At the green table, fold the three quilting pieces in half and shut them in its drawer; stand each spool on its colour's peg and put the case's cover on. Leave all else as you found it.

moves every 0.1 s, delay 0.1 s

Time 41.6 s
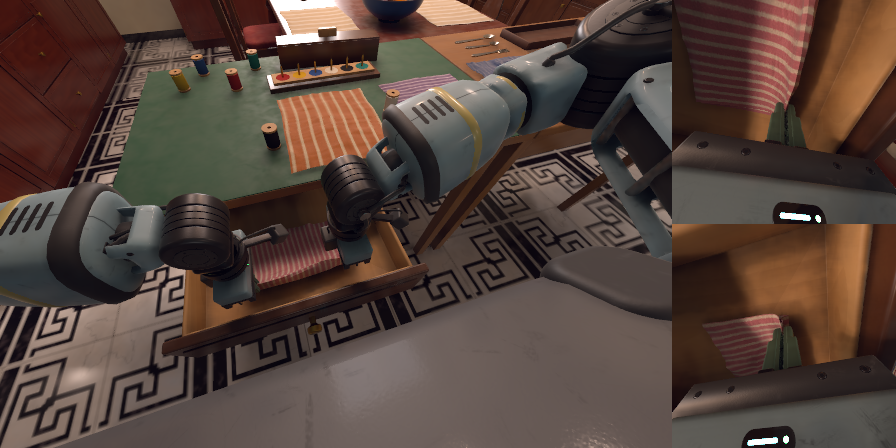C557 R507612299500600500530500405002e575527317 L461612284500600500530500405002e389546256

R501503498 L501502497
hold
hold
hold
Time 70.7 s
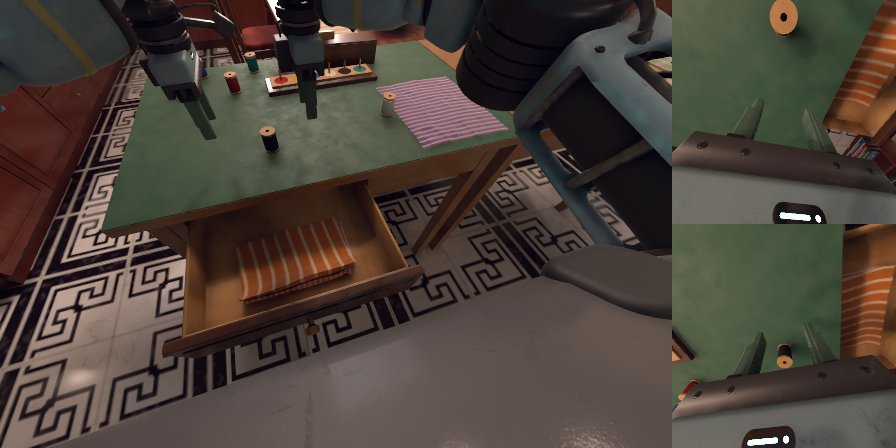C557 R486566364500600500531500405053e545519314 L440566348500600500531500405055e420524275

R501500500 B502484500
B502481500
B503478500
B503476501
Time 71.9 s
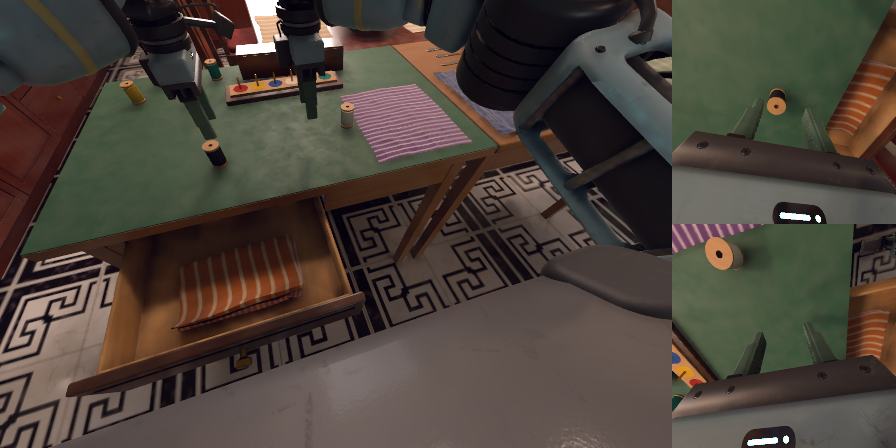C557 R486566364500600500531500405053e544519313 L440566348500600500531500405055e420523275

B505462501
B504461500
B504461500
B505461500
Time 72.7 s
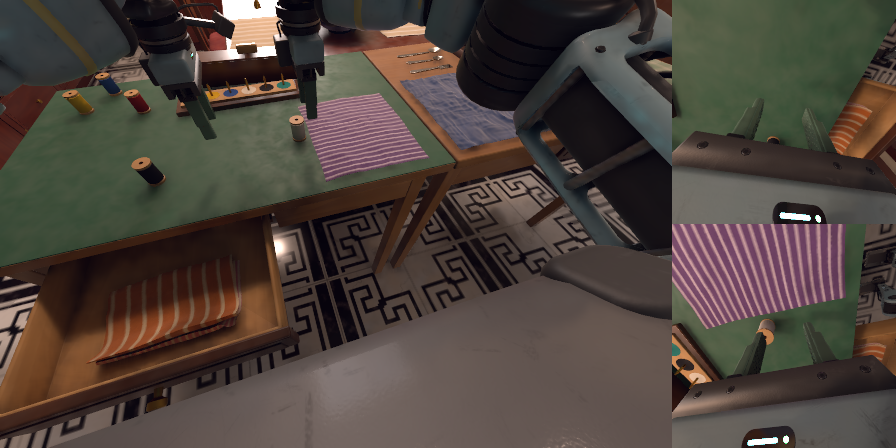C557 R486566363500600500531500405053e546519314 L440566348500600499531500405055e422523275

B505462500
L500500500 B504463500
B504463501
B504464501
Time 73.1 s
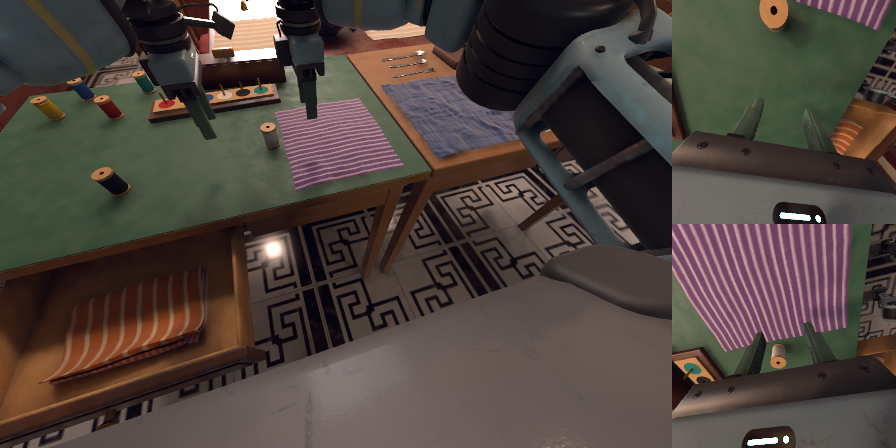C557 R486566364500600500531500405053e546519314 L440566348500600500531500405055e422523275

B504466500
B504467500
B504469500
B504471500
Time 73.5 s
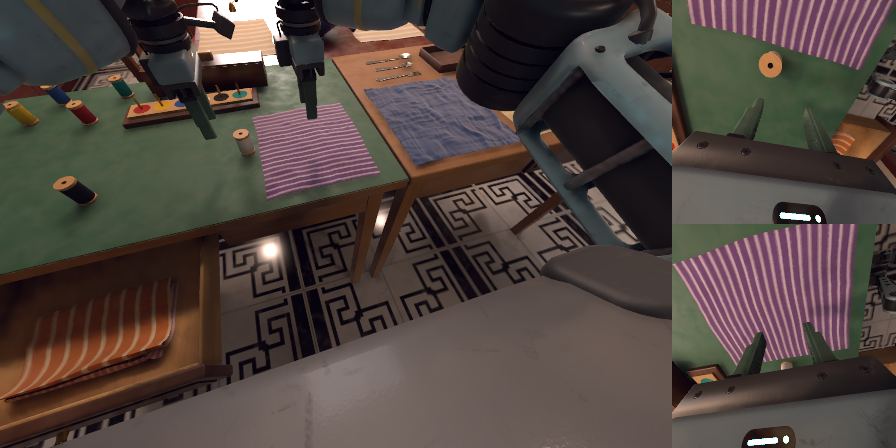C557 R486566363500600500531500405053e544519313 L440566348500600499531500405055e420523274

B504473500
B503475501
B503477501
B502480500
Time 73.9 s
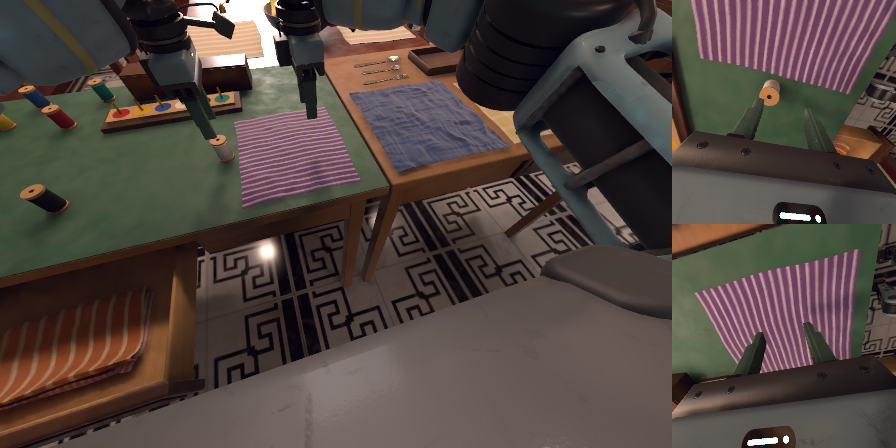C557 R486566363500600500531500405053e544519313 L440566348500600499531500405055e420523274

B502483500
B502485500
B502487500
B501490500
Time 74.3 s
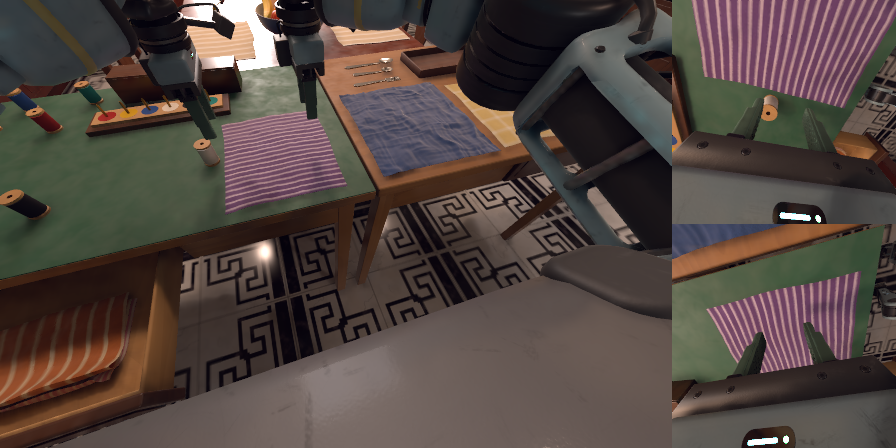C557 R486566364500600500531500405053e545519314 L440566348500600499531500405055e421523275

B501493500
B500496500
hold
hold
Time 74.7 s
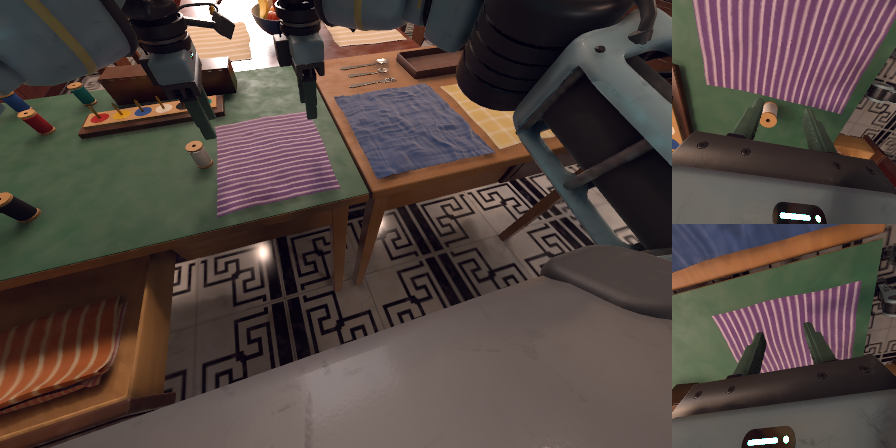C557 R486566363500600500531500405053e544519313 L440566348500600499531500405055e420523274

hold
hold
hold
R500502500 L500502500
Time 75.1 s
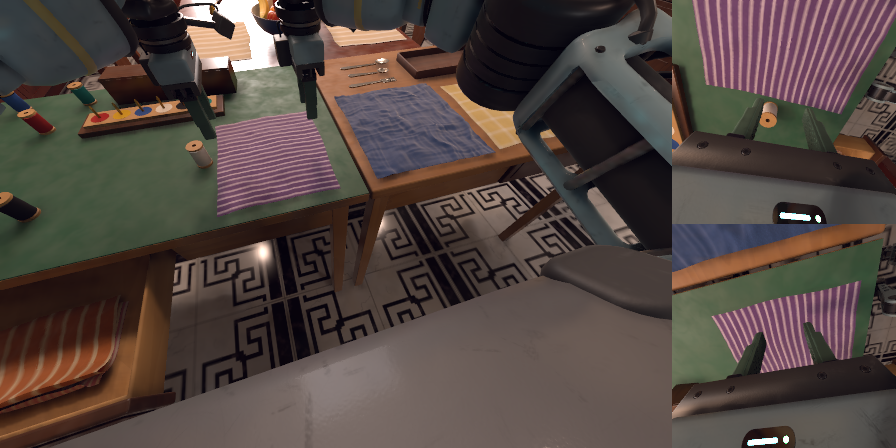C557 R486566364500600500531500405053e544519313 L440566348500600500531500405055e420523274

R500504500 L500504500
R500509500 L500509501
R500513500 L500513501
R501518501 L499518501
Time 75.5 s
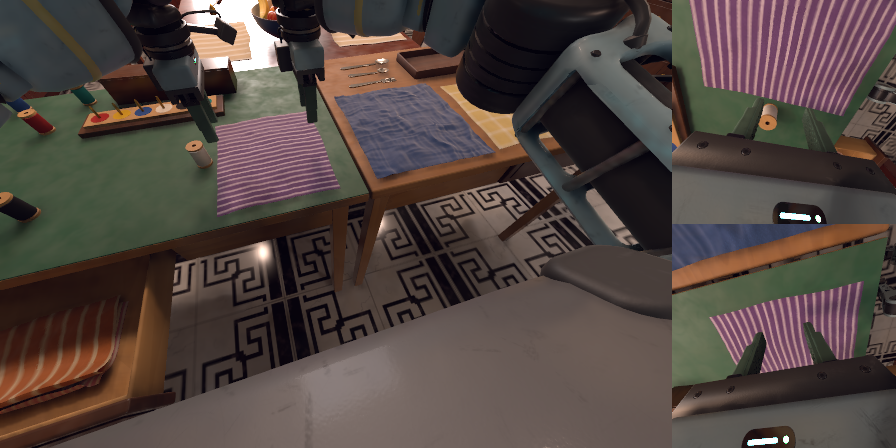C557 R486569363500600500531500405053e544520314 L440569348500600500531500405055e420525275

R500521501500501500500 L499520501500501500500
R500523500 L500523501
R500523500 L500523501
R501522501 L500522501
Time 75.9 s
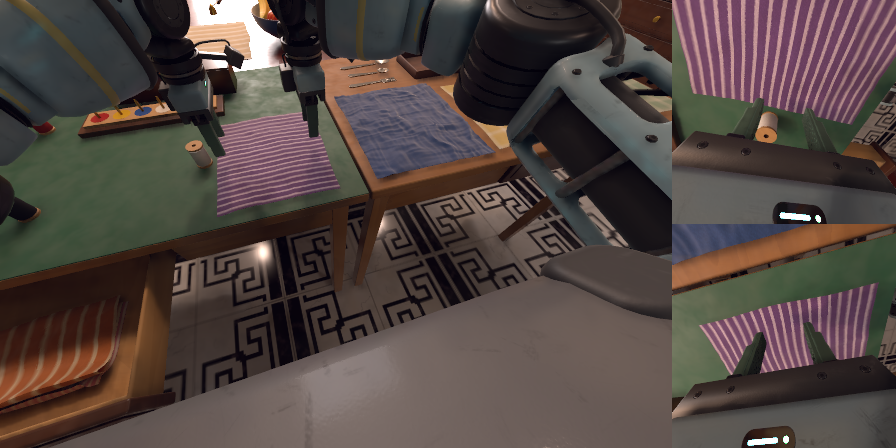C557 R486578364500600500530500405053e546524315 L440578349500600499530499405055e419529275

R500520501 L500520501
R500517500 L500516500
R500512500 L500512500
R500508500 L500508500
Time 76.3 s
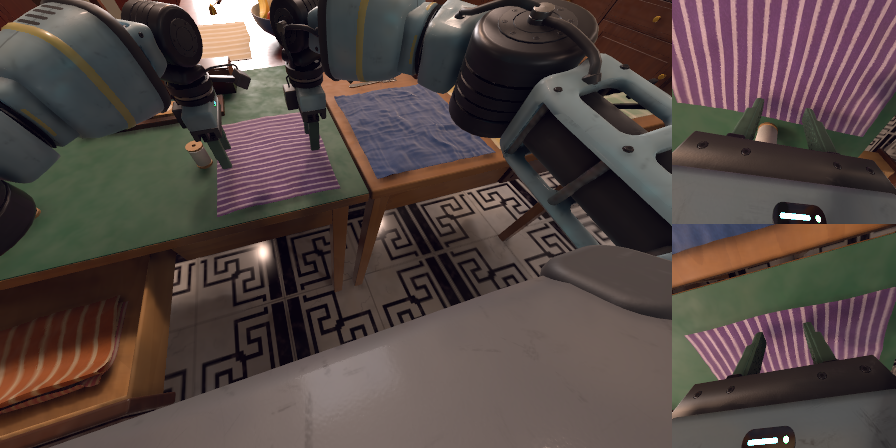C557 R486586364500600500530500405053e546528316 L440586349500600499530499405055e418534275

R500505500 L500505500
L500502500
hold
R500500500
L500500500
hold
R500501500 L500502500
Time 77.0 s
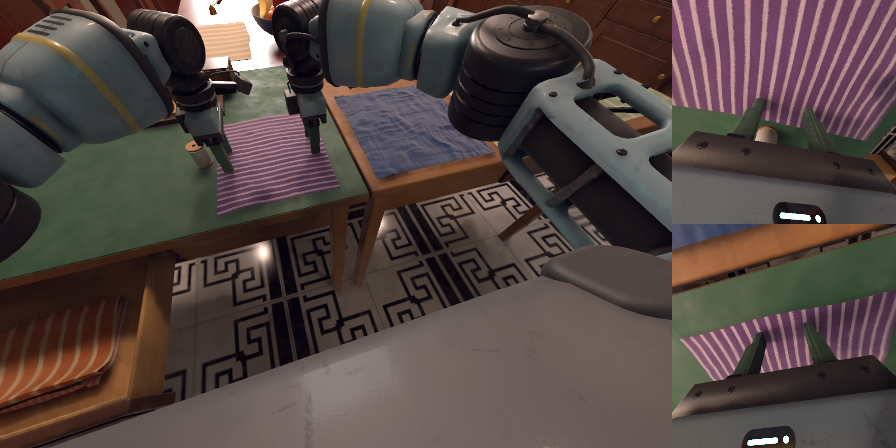C557 R486588364500600500530500405053e546530316 L440588349500600499530500405055e418535275

R500502500 L500503500
R500503500 L500503500
R500504500 L500503500
R500504500 L500503500
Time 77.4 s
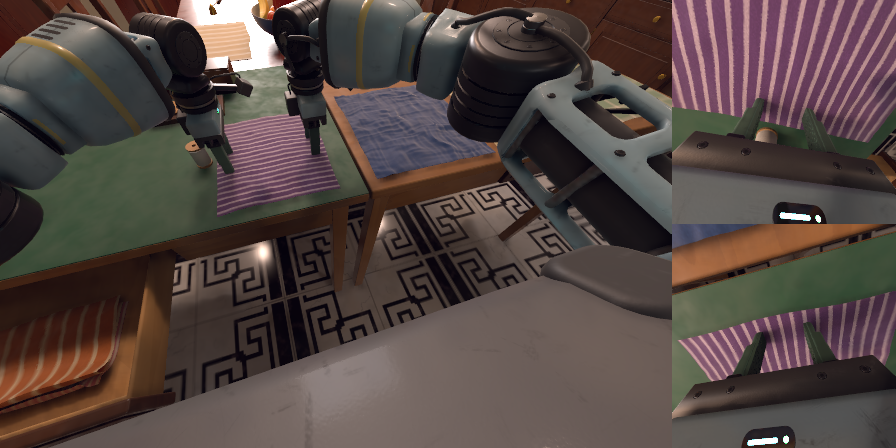C557 R486589364500600500530500405053e546530316 L440589349500600499530500405055e418536275

R500503500 L500504500
R500504500
R500504500500500500494 L500504500500500500492
hold
hold
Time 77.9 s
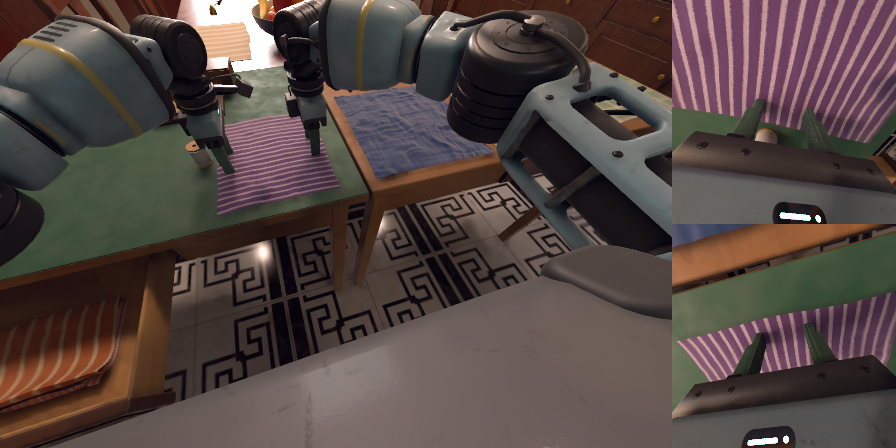C557 R486589364500600500530500405049e546531316 L440589349500600500530500405054e418536275

hold
R500504501500500500493 L499504501500500500494
hold
R500504501500500500493 L500504500500500500493
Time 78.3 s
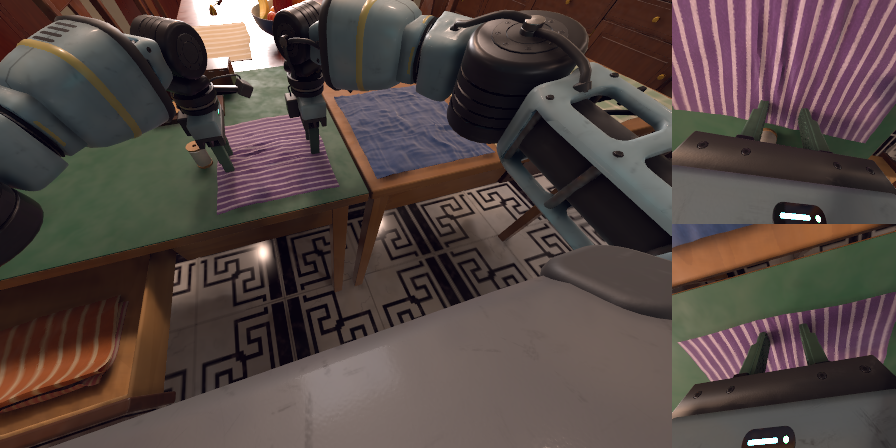C557 R486589364500600500530500405041e546531316 L440589349500600500530500405042e417536275

hold
R500504501500500500494 L499504501500500500493
hold
R500503501500500500493 L499504501500500500493
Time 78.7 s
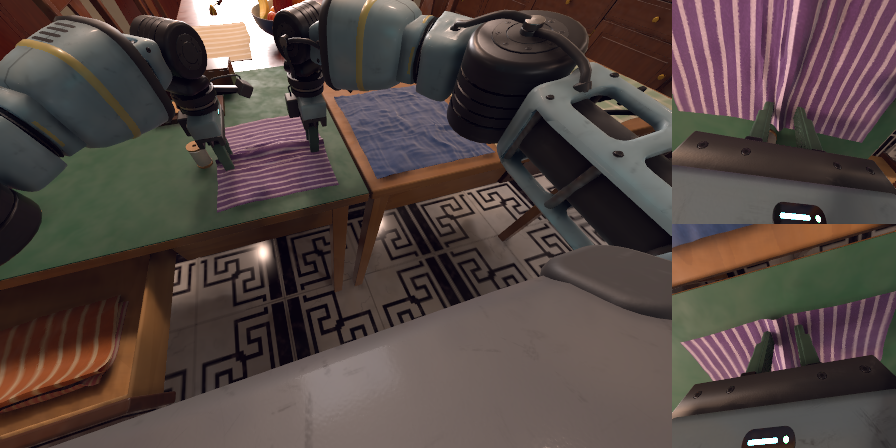C557 R486589364500600500530500405030e546531316 L440589349500600500530500405029e417536275

hold
R500504501500500500493 L499504501500500500494
hold
R500504501500500500493 L499504501500500500493
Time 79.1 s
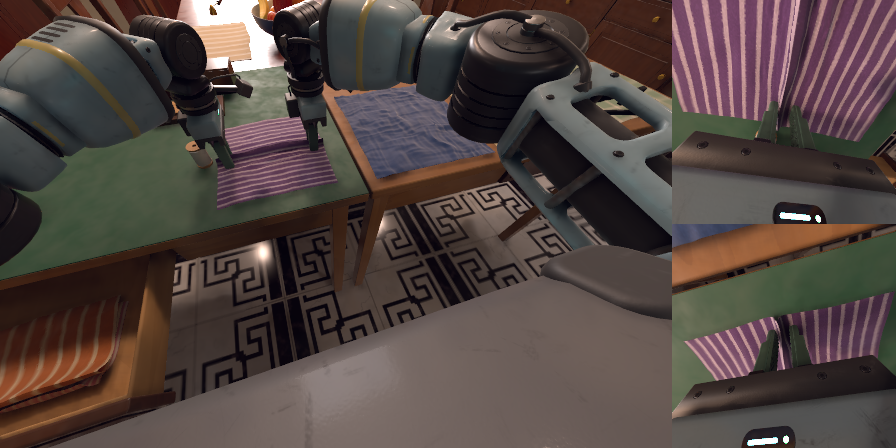C557 R486589364500600500530500405017e546531316 L440589349500600500530500405018e417536275

hold
R500504501500500500497 L499504501500500500496
hold
hold
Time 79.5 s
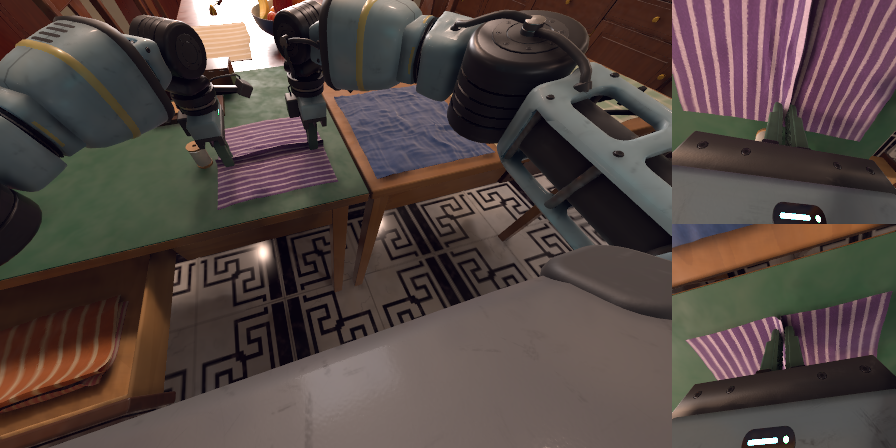C557 R486589364500600500530500404006e546531316 L440589349500600501530500404006e417536275

R500504501500500500495
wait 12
L499505500
hold
L499504500
R500505500
hold
R500504500
hold
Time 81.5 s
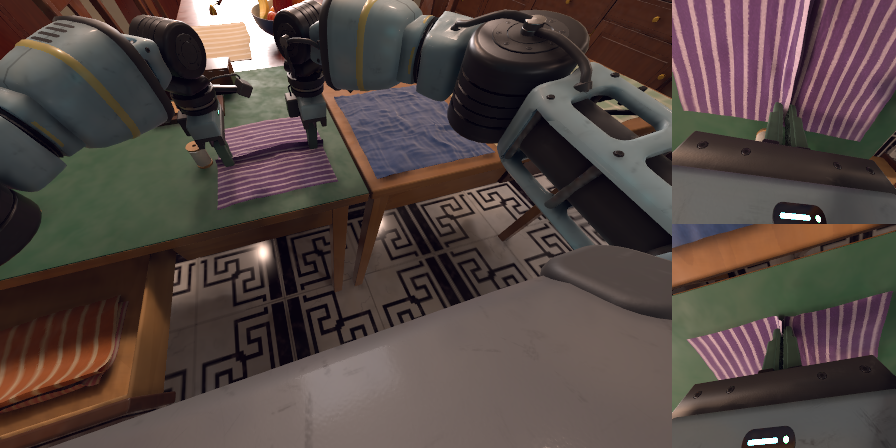C557 R486589364499600500529501404002e546531316 L440589349501600501530501404005e417536275

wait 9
L499505500
hold
L499504500
hold
hold
hold
hold
hold
hold
hold
R500505500
hold
R500504500 L499505500
hold
hold
L499504500
hold
hold
hold
hold
hold
hold
hold
R500505500
L499505500
hold
hold
hold
hold
hold
hold
hold
L500501501
hold
L500501500500500500495
hold
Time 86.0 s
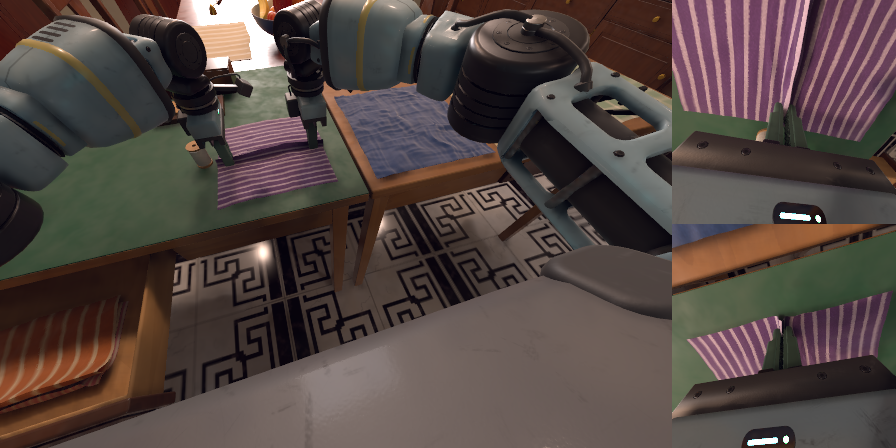C557 R486589364499600500529500404002e546531316 L440589349500600500530500404003e417536275

hold
hold
L499501501500500500510
hold
hold
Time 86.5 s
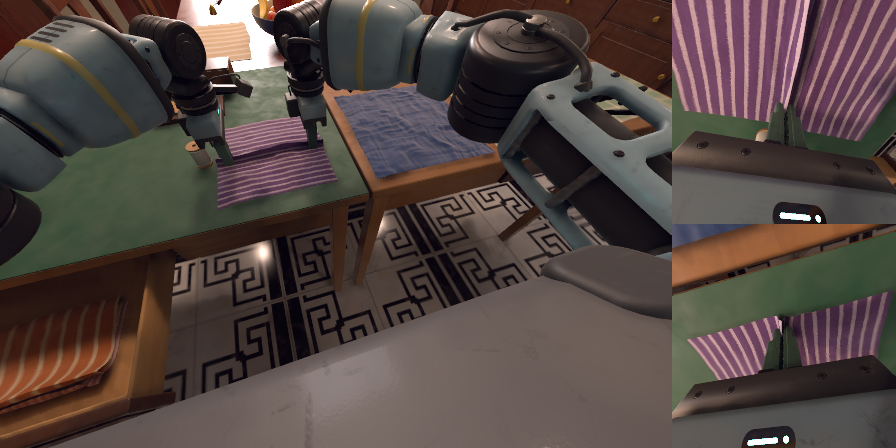C557 R486589364499600500529500404002e546531316 L440589349500600501530501404009e417536275

L500501500
L500501500500500500494
L500501500500500500494
hold
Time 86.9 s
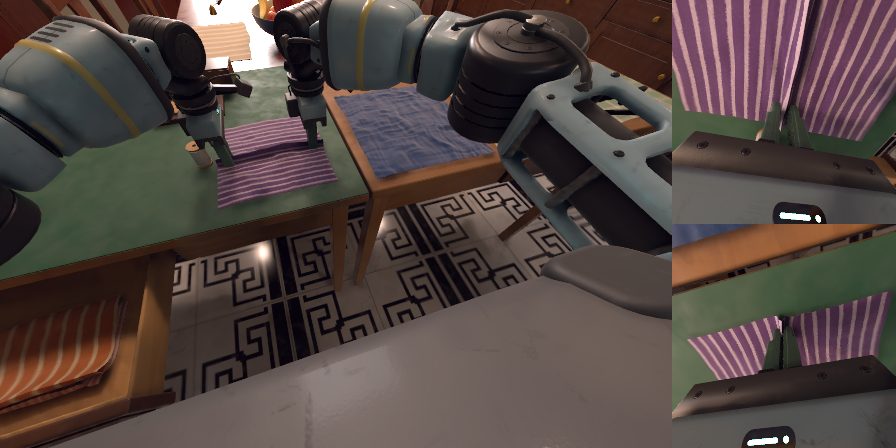C557 R486589364499600500529500404002e546531316 L440589349500600501530501404005e417536275

L500501501500500500495
hold
hold
hold
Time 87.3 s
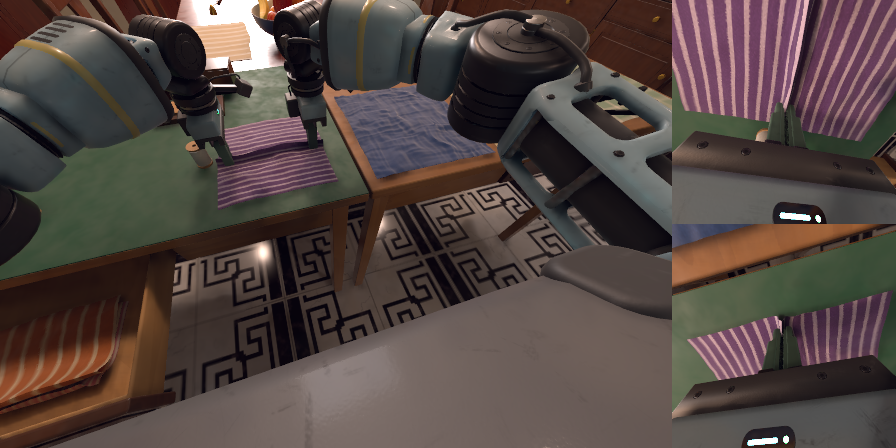C557 R486589364499600500529500404002e546531316 L440589349500600501530501404002e417536275

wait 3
R500502500 L500501500499500500500
R500499500 L500499500
R500493500 L500493500
R500486500 L500486500
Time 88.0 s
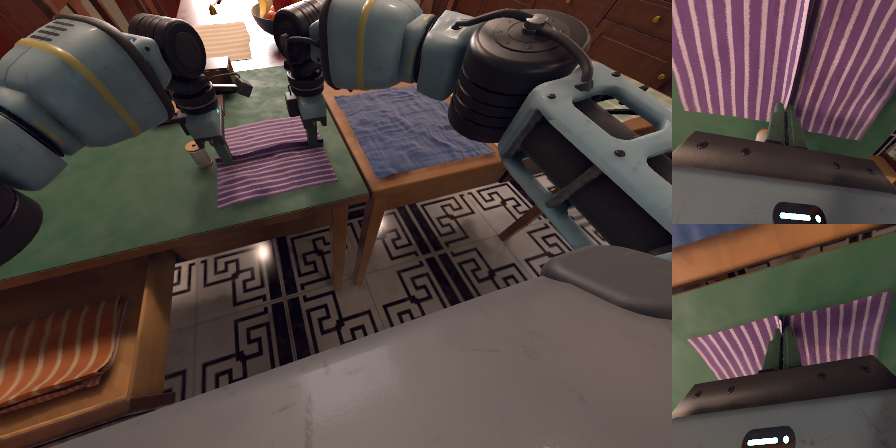C557 R486589364500600500530500404002e547530316 L440589349500600500530500404002e417536275

R501479500500499499500 L500480500500500501500
R501476500 L501477500
R501474500 L501474500
R501473500 L501473499499499500500
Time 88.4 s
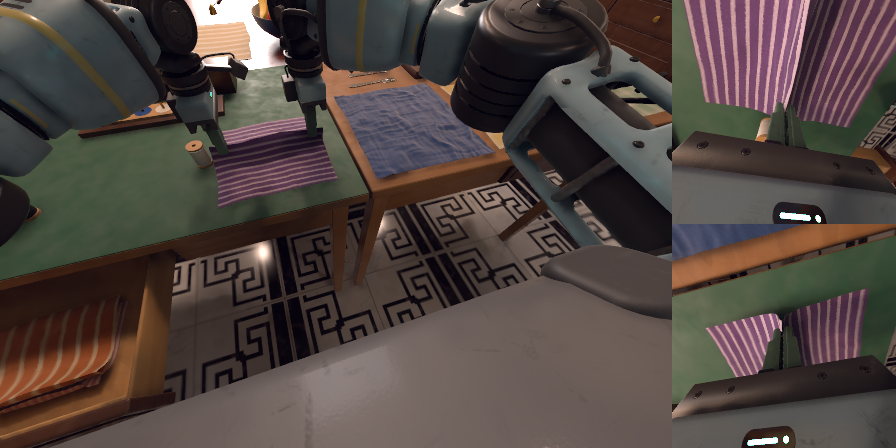C557 R486580364500600500530500405002e546527315 L440580349500600500530500404002e418532275

R501473499 L502473498
R501473498 L502473498
R502474496 L502474496
R502473495 L503474495
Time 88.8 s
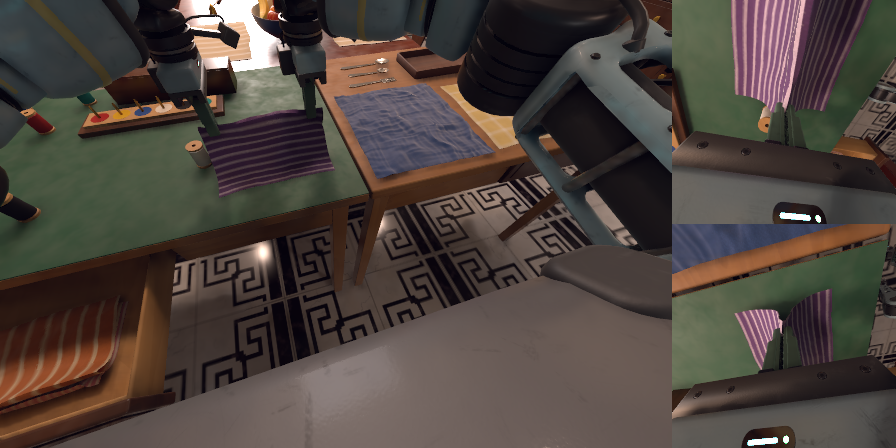C557 R487568363500600500530500405002e545521314 L441568348500600499530499405002e421527275

R503474493499500500500 L503474493e498483496
R503475491 L503475491
R504477488 L504477488
R505480485 L506480484
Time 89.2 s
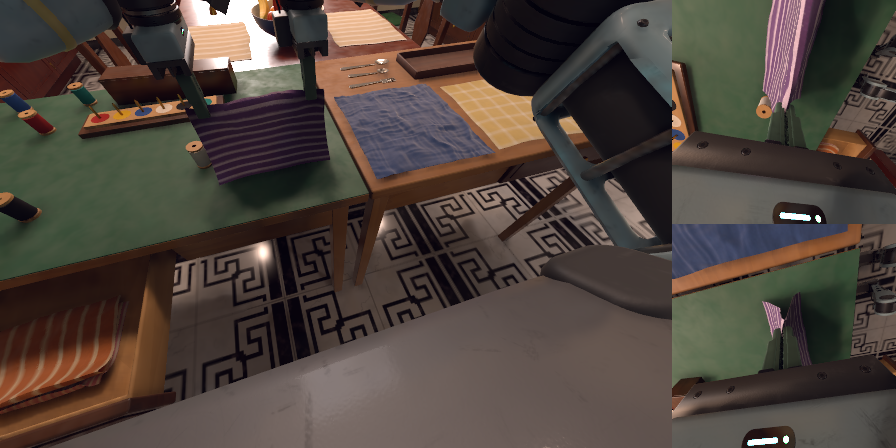C557 R488557360500600499530499405002e547515313 L442557345499600499530499405002e420520274

R506483481 L507484480
R507487477 L507488477
R508492475 L507492475
R508496475 L508495475e482493489
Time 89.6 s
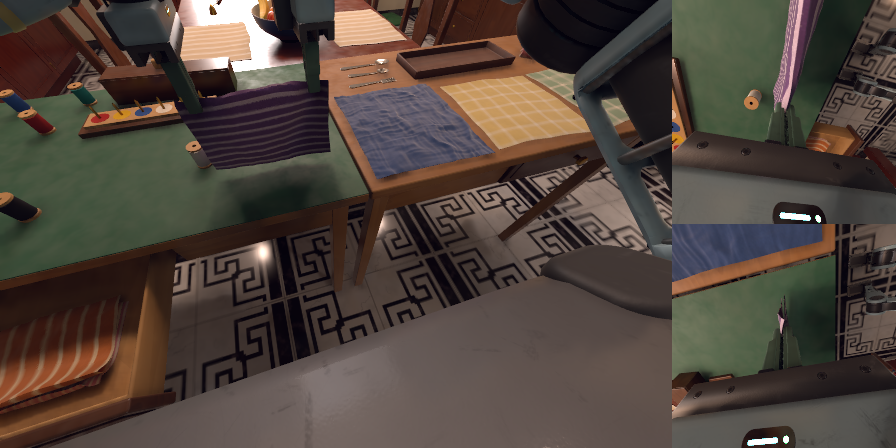C557 R491550351501600500530500405002e555510313 L445550336499600500530500405002e413517270

R507498474e521493499 L508498475e483489487
R507498474 L508499474e484493489
R507498476 L507499475e486497491
R506500479 L506500478e488499492
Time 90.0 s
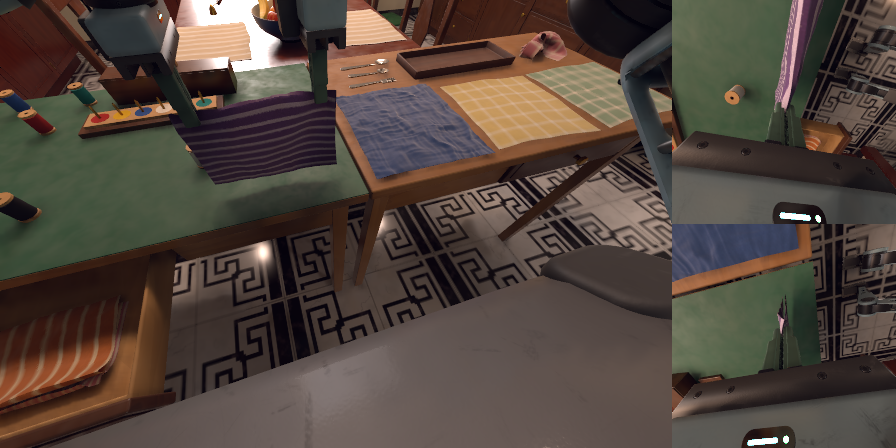C557 R494549341501600500530500405002e564507313 L448549326499600500530500405002e405514265

R505499483 L505500482e491499494
R504499486 L505499486e494500496
R503500490 L503500491e496500497
R501500494 L502500495
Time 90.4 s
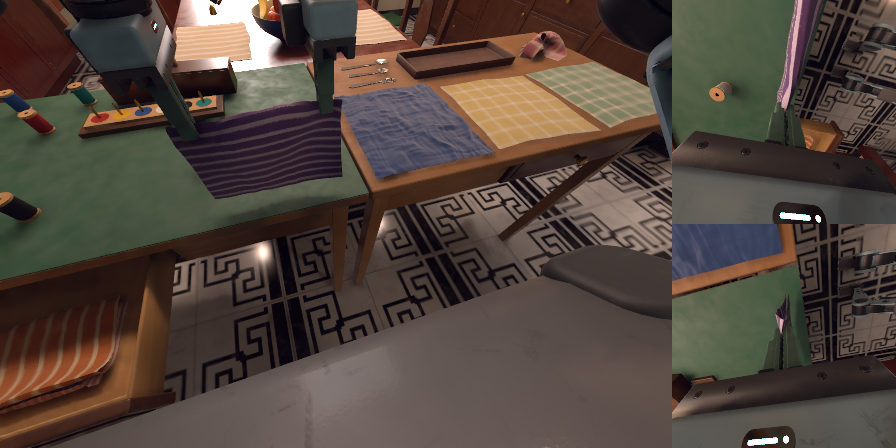C557 R497549333501600499530499405002e569506313 L451549317499600500530500405002e401514262

R500500498
hold
L500500500
hold
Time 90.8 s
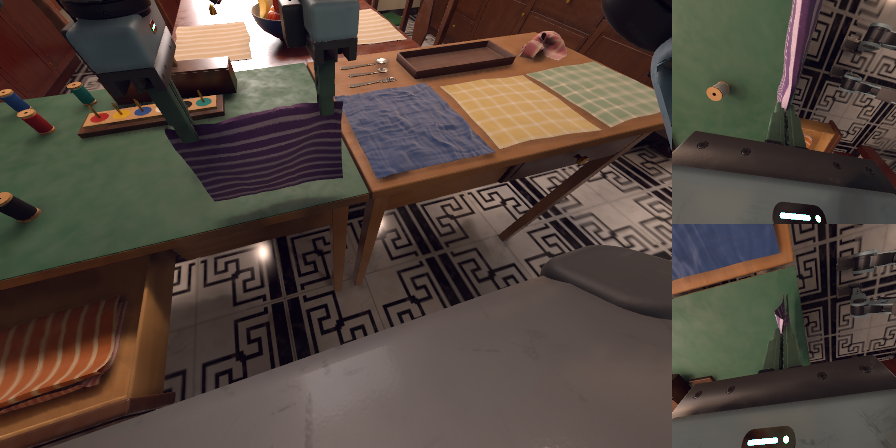C557 R497549332501600499530499405002e570506312 L451549317499600499530500405002e401514262

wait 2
B500501500
B499503500
B497507500
B495510500
B494513500
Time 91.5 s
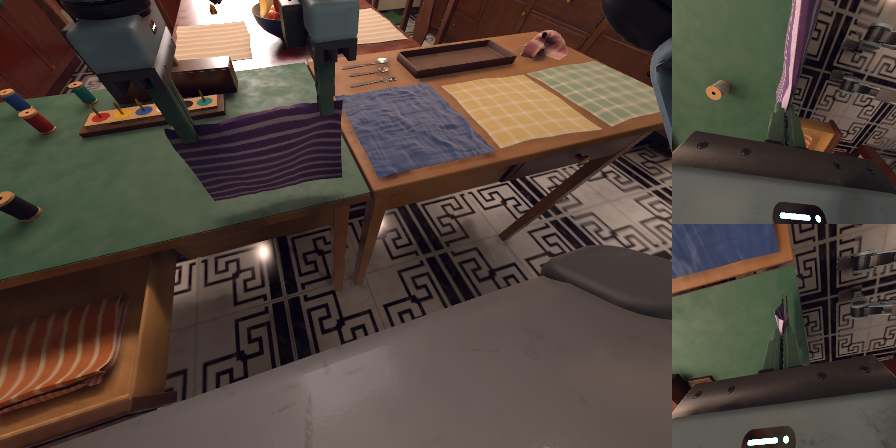C557 R497549332501600499530499405002e569506312 L451549317499600499530500405002e400514261

B493516500
R500500500 B492519499
B491522499
B490525499
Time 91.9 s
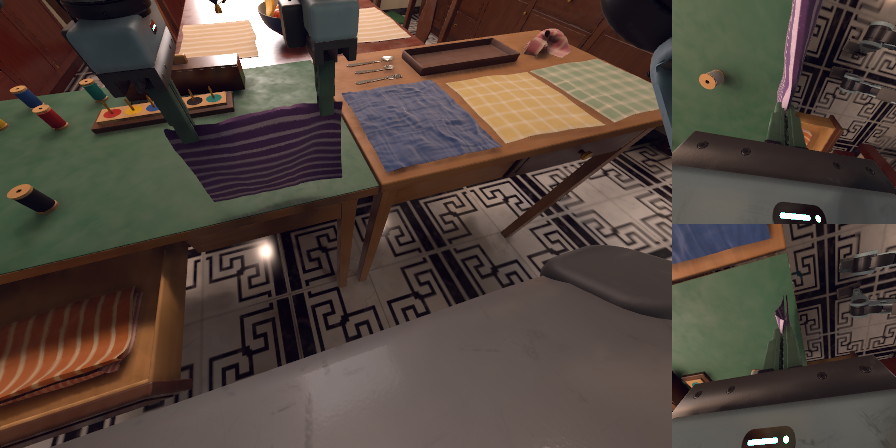C557 R497549332501600499530499405002e570506312 L451549317499600499530500405002e400514262

B489527500
B488529500
B487531499
B486533499
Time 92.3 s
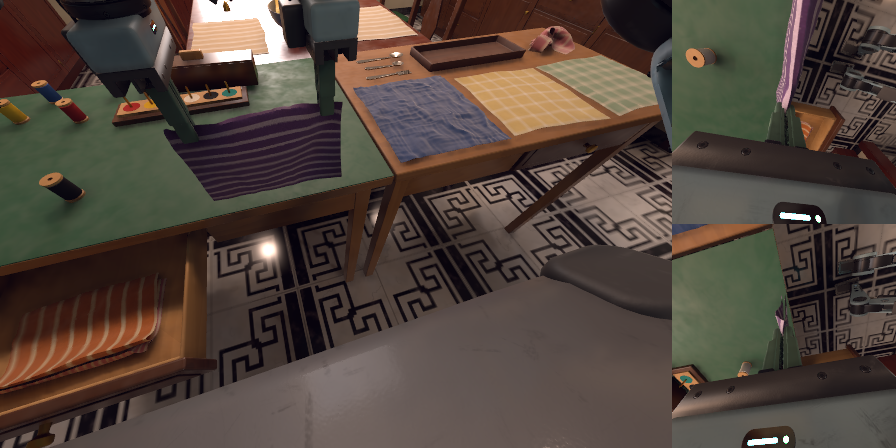C557 R497549332501600499530499405002e570506312 L451549317499600499530500405002e401514262

B485535499
B484536500
B484537499
B484538499
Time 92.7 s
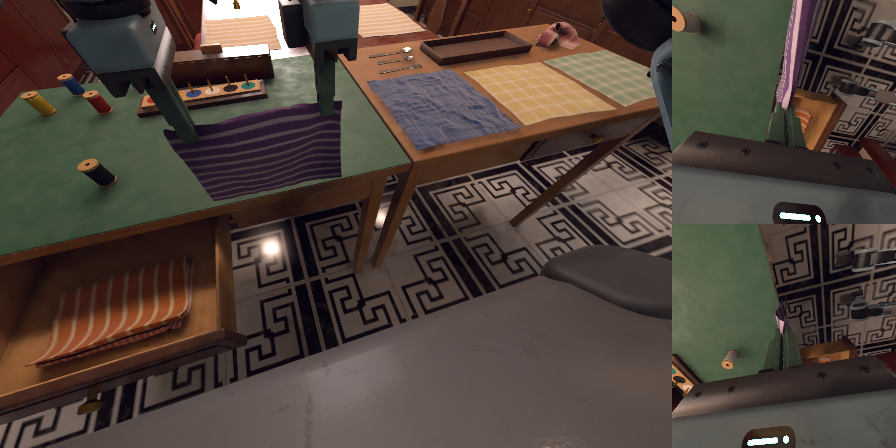C557 R497549332501600499530499405002e570506312 L451549317499600499530500405002e401514262

B484539499
B483540500
B483540499
B483539499
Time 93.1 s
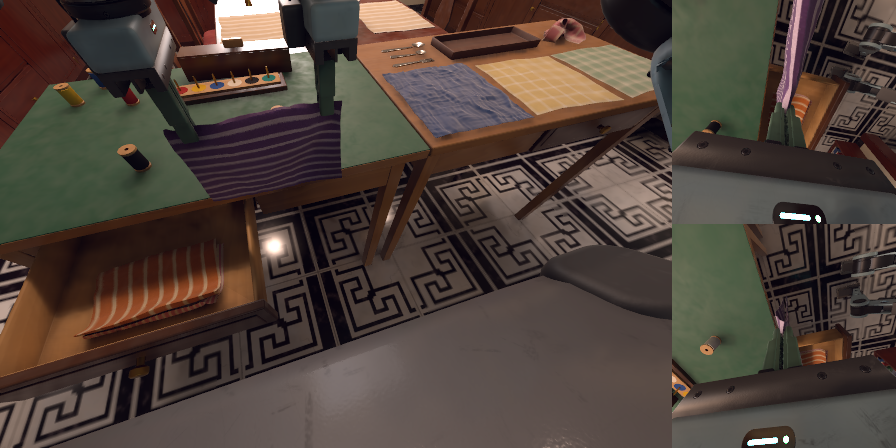C557 R497549332501600499530499405002e570506312 L451549317499600499530500405002e401514262

B483539499
B484539499
B484537499
B485536500
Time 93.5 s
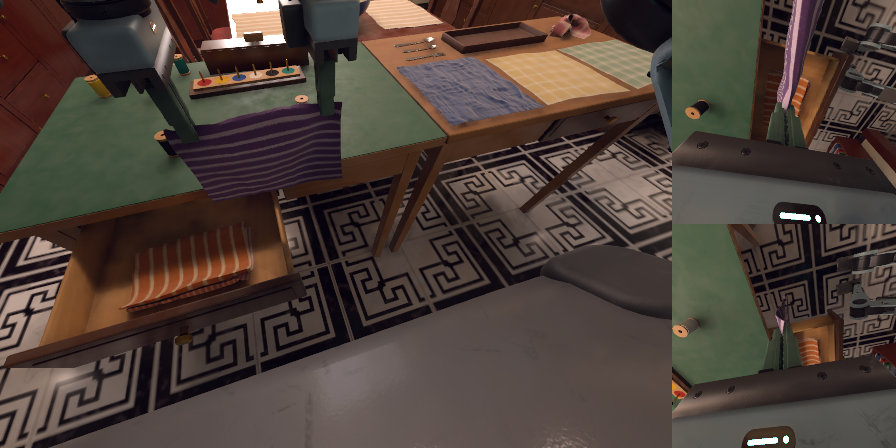C557 R497549332501600499530499405002e570506313 L451549317499600499530500405002e401514262

B485535500
B486533499
B487531499
B488529499
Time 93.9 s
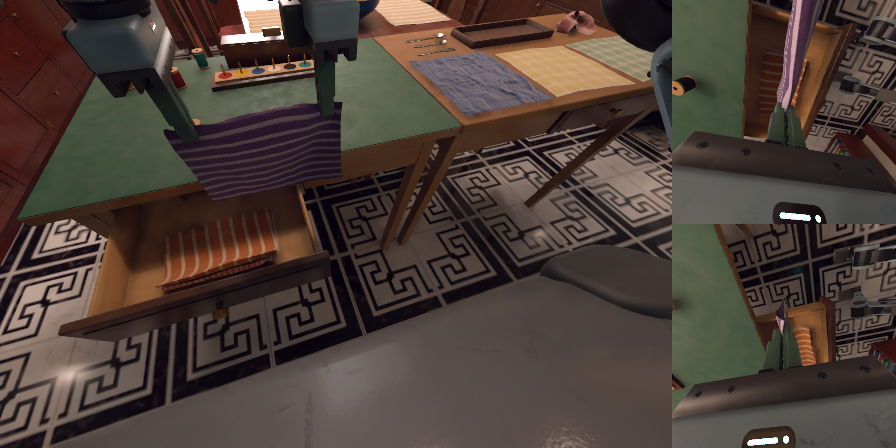C557 R497549332501600499530499405002e570506313 L451549317499600499530500405002e401514262

B488528500
B489525500
B491522500
B492519499
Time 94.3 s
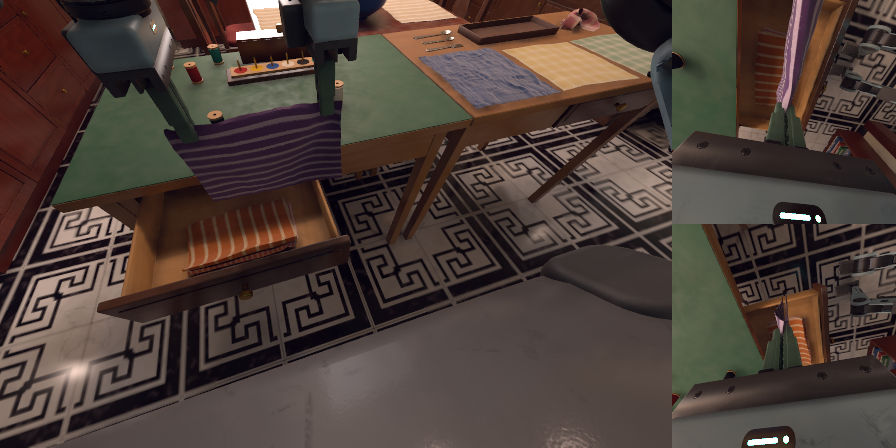C557 R497549332501600499530499405002e570506313 L451549317499600499530500405002e401514262

B493516499
B494513500
B496510500
B497507500
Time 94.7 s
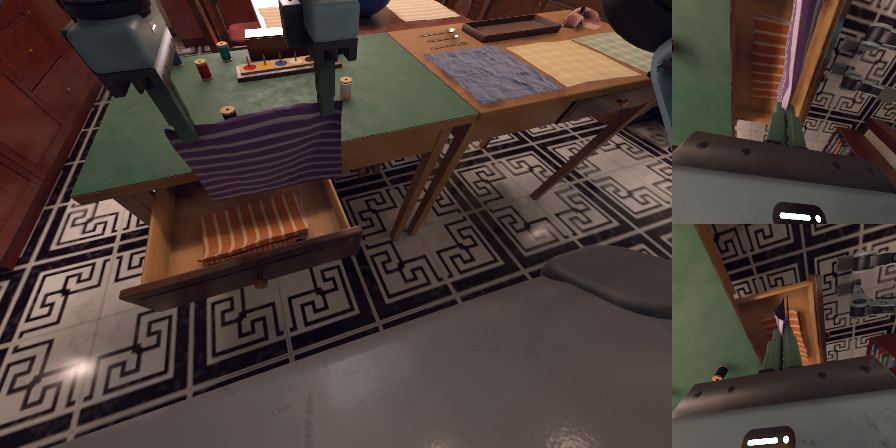C557 R497549332501600499530499405002e570506312 L451549317499600499530500405002e400514262

B498504500
hold
hold
hold
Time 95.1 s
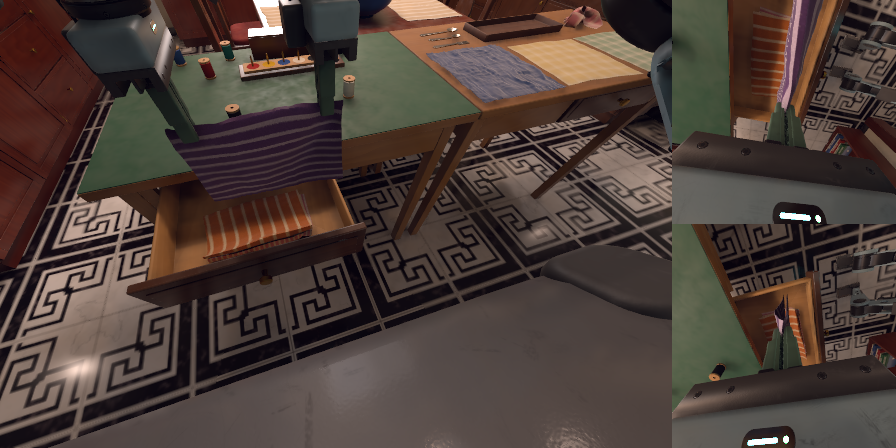C557 R497549332501600499530499405002e570506313 L451549317499600499530500405002e401514262

hold
hold
hold
R498500501 L498500501
R495501503 L495501503
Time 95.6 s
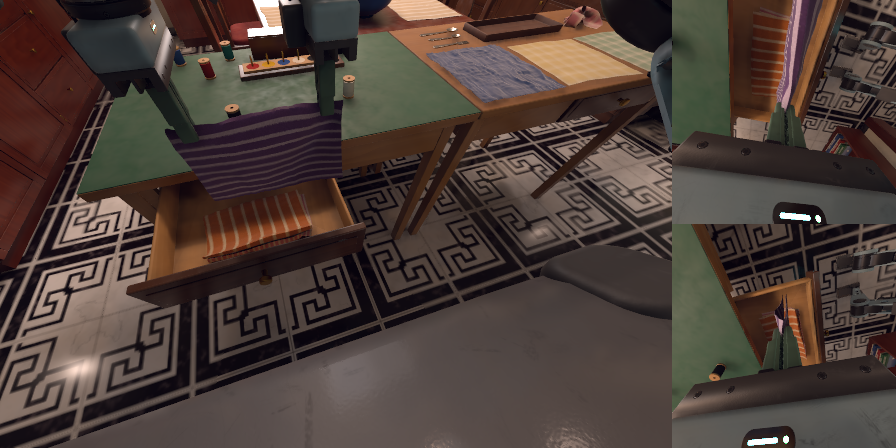C557 R497549332501600499530499405002e570506312 L451549317499600499530500405002e401514262

R491503506 L490503506
R487504509 L486504508
R482504512 L482504511
R478505514 L478505513
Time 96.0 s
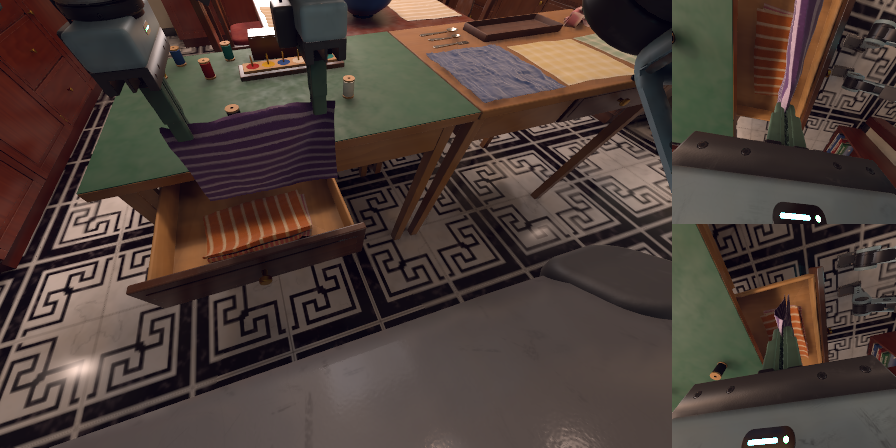C557 R493550334501600499530499405002e566507313 L447550319499600499530499405002e400515262

R476505515 L476505515501499500500
R476506516501499501500 L475505515
R475506516 L475505515
R476506516 L476506515
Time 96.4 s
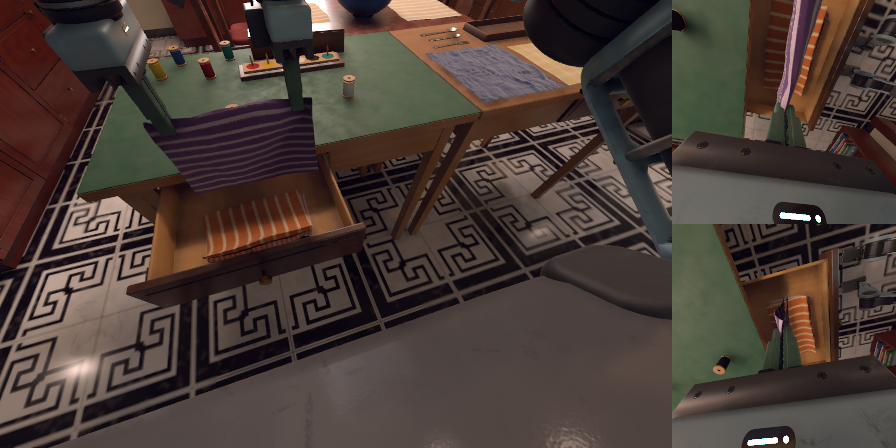C557 R483552341501600499531499405002e554509313 L437552325500600500531500405002e398517261

R477507515 L477507515
R480509514501500500500 L479509513
R485511511 L485511510e500504501
R491514507 L491514507e499504500
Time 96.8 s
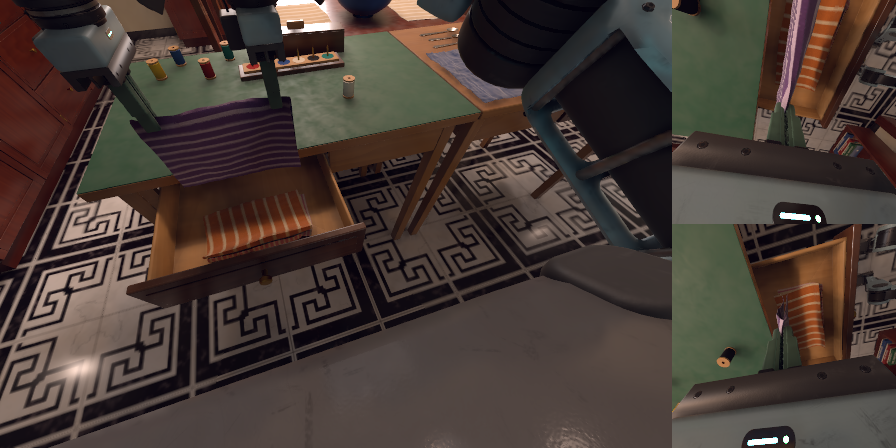C557 R474554346500600499531499405002e540513310 L428554330500600500531500405002e398519262

R496516505 L496516505e498507500
R498517504 L498517504e499507501
R499519503 L499518503
R499518502 L499518502
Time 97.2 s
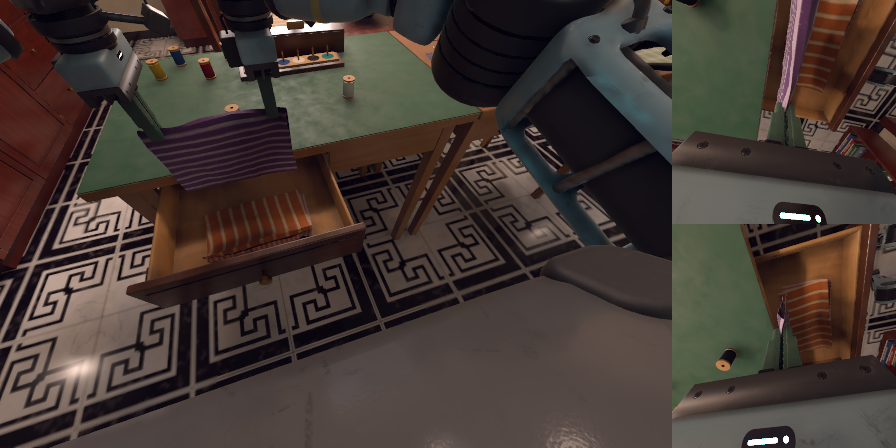C557 R471561349500600500531500405002e536517310 L425561333500600500531500405002e398522262

R500518502 L499519502
R500518502 L500518502
R500518502 L500518501
R499518501 L500518501
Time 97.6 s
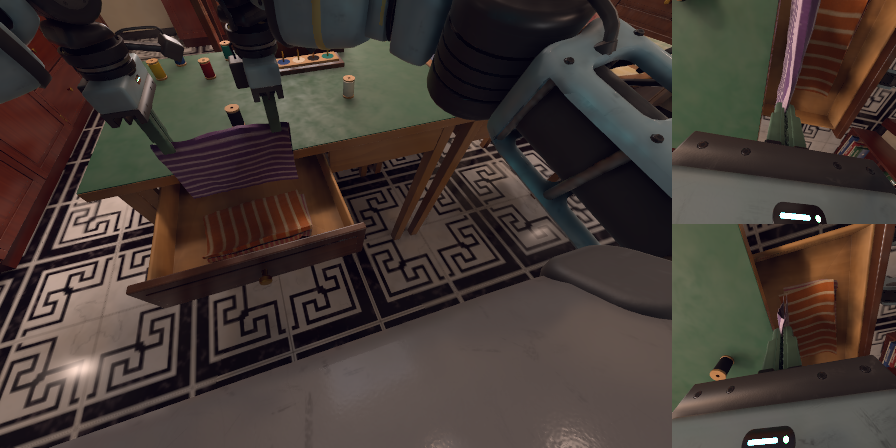C557 R470570350500600500531500405002e536520311 L424570334500600500531500405002e397526263

R499518501 L499518501
R500517501 L499518501
R500518500 L500517500
R501517498 L501516498
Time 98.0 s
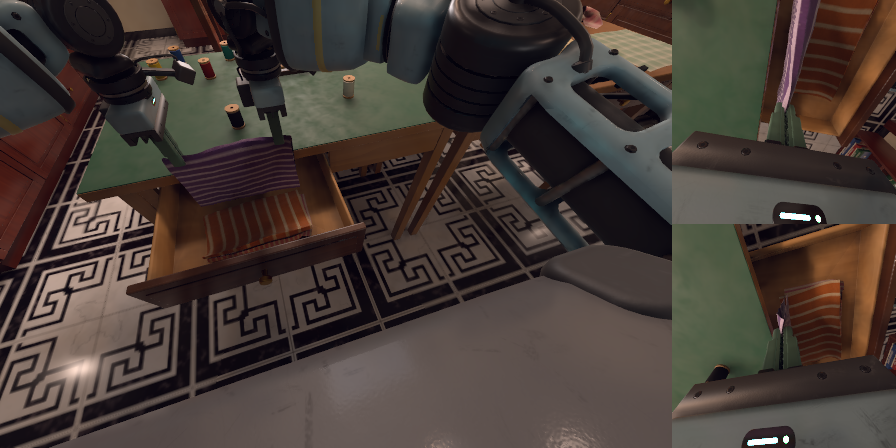C557 R470577351500600500531500405002e536524312 L424577335500600500531500405002e397530263

R501515495 L501515495e496504498
R502513493 L502514493
R503512491 L503512491
R504511490 L504511489
